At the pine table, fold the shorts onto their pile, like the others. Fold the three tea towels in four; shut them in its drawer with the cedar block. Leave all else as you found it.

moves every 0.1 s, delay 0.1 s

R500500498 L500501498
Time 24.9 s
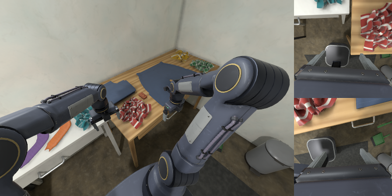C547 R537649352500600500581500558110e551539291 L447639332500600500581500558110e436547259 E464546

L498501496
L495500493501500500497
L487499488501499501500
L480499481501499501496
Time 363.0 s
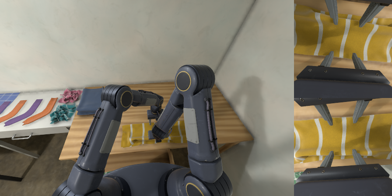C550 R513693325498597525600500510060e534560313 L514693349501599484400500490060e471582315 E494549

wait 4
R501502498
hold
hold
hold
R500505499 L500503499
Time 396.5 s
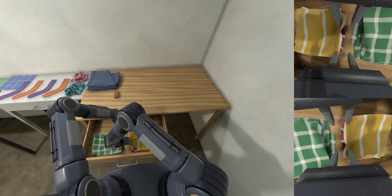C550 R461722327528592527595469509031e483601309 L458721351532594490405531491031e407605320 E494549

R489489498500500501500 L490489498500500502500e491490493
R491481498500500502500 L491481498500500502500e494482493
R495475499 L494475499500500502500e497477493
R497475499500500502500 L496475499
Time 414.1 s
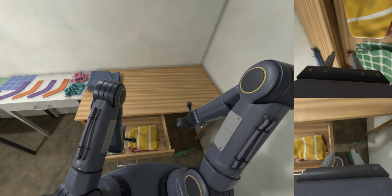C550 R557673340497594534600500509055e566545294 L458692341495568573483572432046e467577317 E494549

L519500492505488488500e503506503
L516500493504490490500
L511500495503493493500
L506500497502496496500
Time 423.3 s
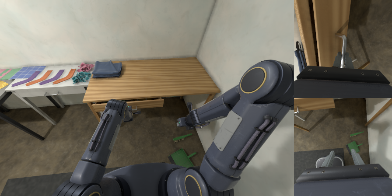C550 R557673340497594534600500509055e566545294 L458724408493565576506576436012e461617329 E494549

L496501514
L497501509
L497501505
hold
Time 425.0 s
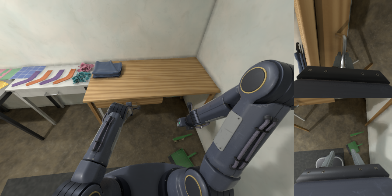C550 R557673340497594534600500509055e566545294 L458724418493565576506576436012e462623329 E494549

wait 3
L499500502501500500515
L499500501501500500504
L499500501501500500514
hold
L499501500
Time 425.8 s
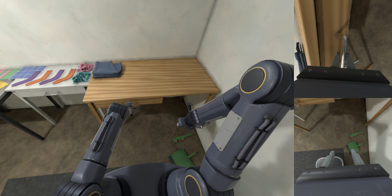C550 R557673340497594534600500509055e566545294 L458724419493564576506577436016e462623329 E494549

L500501498500500500500
L500500498
hold
L499500499500500500511
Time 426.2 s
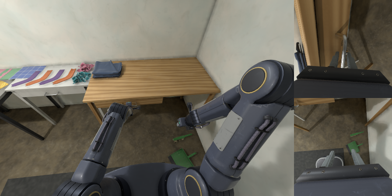C550 R557673340497594534600500509055e566545293 L458724418493564576506577436026e462623329 E494549

hold
L500500497500500500506
L501499493e497493501
L501496488
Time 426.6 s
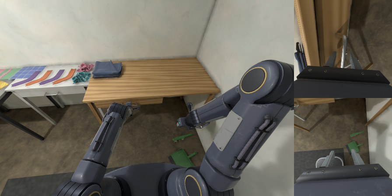C550 R557673340497594534600500509055e566545293 L458724418493564576506576436043e462623329 E494549

L500491484
L501485482
L502482481
L502482481500500500504
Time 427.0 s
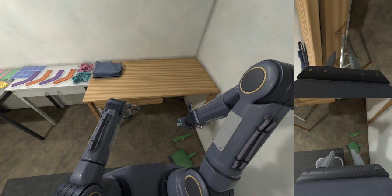C550 R557673340497594534600500509055e566545293 L458718411493564576506577436043e461612329 E494549

L502481476
L500479470500500500508
L497478465
L493478461500500500504
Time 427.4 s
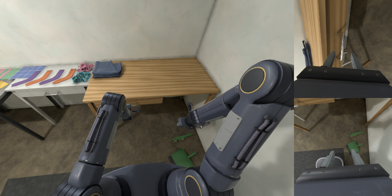C550 R557673340497594534600500509055e566545293 L458710399493564576506577436051e461599327 E494549

L490479461e488468493
L486480461500500500503e485471493
L481481461e482473493
L480484462500500500504e482477493
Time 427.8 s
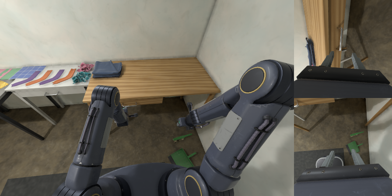C550 R557673340497594534600500509055e566545294 L453701383493564576506577436057e455587324 E494549

L477485462e480480493
L475487462500500500503e478482493
L473489464e477485494
L473491465e476488494
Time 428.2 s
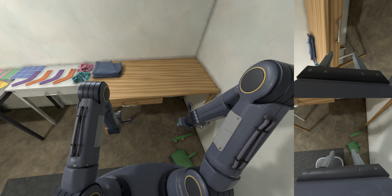C550 R557673340497594534600500509055e566545294 L443695368493564576506577436064e447580322 E494549

L477493472e479491495
L483496479e484495497
L491498489
hold
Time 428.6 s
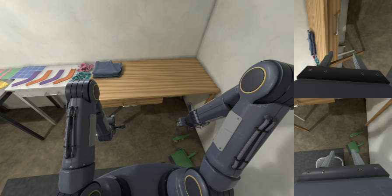C550 R557673340497594534600500509055e566545294 L436693359493564576506577436064e440578321 E494549

L499501499
hold
hold
hold
hold
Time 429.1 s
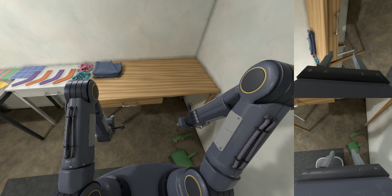C550 R557673340497594534600500509055e566545294 L436693359493564576506577436064e440578321 E494549

hold
hold
hold
hold
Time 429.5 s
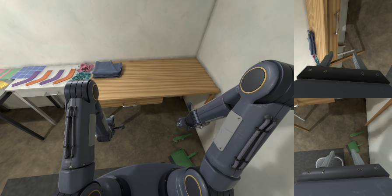C550 R557673340497594534600500509055e566545294 L436693359493564576506577436064e440578321 E494549

hold
hold
hold
hold
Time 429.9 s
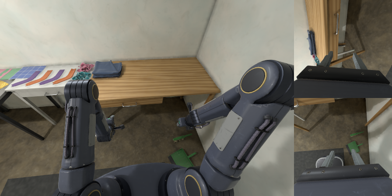C550 R557673340497594534600500509055e566545294 L436693359493564576506577436064e440578321 E494549

done
